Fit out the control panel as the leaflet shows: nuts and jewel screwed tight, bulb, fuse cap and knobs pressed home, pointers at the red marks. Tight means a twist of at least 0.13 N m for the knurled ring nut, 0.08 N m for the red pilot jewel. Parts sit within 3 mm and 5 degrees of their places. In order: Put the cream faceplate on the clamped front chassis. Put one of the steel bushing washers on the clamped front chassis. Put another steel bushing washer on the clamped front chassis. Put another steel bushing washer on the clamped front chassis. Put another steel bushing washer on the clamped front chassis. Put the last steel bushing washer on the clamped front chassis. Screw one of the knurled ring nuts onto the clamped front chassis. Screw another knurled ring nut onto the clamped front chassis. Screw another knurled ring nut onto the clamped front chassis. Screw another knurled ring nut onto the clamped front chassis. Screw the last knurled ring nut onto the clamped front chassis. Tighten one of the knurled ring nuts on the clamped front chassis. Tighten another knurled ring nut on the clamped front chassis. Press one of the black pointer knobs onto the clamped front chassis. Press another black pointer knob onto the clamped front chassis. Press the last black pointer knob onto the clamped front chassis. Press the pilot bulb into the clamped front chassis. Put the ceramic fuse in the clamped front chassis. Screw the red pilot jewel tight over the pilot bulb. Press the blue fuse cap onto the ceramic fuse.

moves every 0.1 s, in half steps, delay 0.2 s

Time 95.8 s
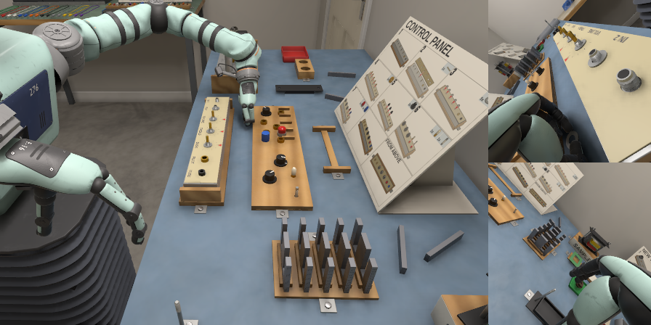C536 R462568312500600500600500499080t513490603i518589604m503590605e371518281 L502620458501600495485505599008t514477590i515449592m506463561e437560513

hold
hold
Lm500500497
hold
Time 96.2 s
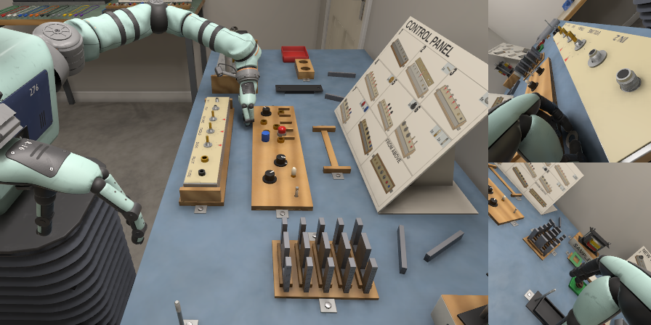C536 R461568312500600500600500499080t513490603i518589604m503590605e371518281 L502620458501600495486505599007t514476590i515449592m506463557e437560513

hold
hold
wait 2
L499498498
L499496498
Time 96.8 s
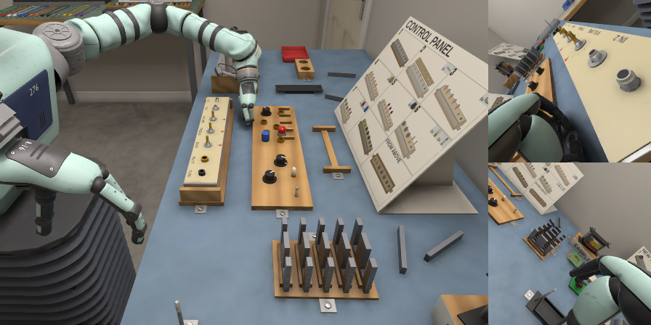C536 R462568312500600500600500499080t513490603i518589604m503590605e371518281 L502620458501600495485505599007t514476590i515449592m506463554e437560513

L498494499
L498490501
L498486499
L496478499
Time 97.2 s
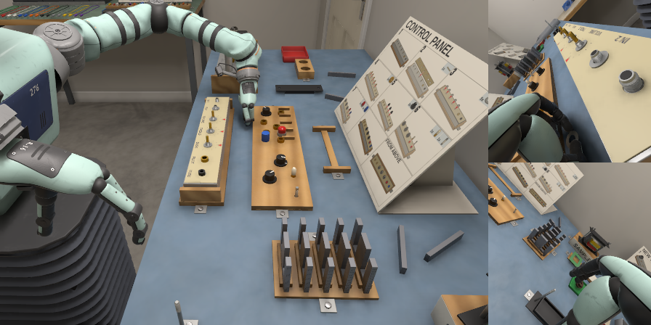C536 R462568312499600500600501499080t513490603i518589604m503590605e371518281 L502620458501600495486505599007t514476591i515449592m506463554e437560513

L494466500501496498500
L483448508502482501500
L467438513501466502500
L448442523504448501500
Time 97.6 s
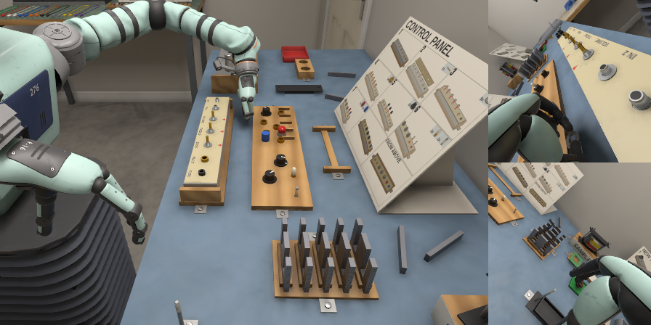C536 R462568312499600500600501499080t513490603i518589604m503590605e371518281 L501614458501600495482505598007t514476591i515449592m506463554e436558514

L434454529503434503500
L432472528503430503500
L439490524503436503500
L460502518501456502500
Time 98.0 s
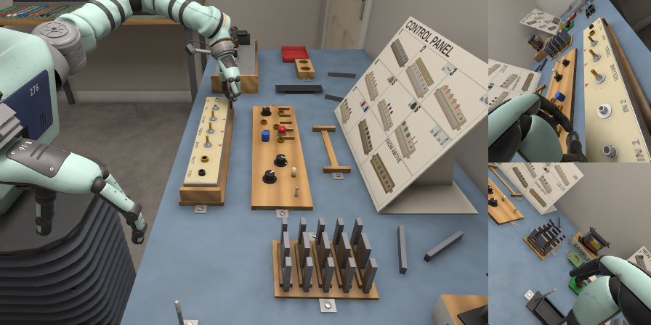C536 R461568312499600500600501499080t513490603i518589604m503590605e371518281 L490603464501600499442502582007t514476591i515449592m506463554e419547521

L478506510499476502500
L491504504499490502500
hold
hold
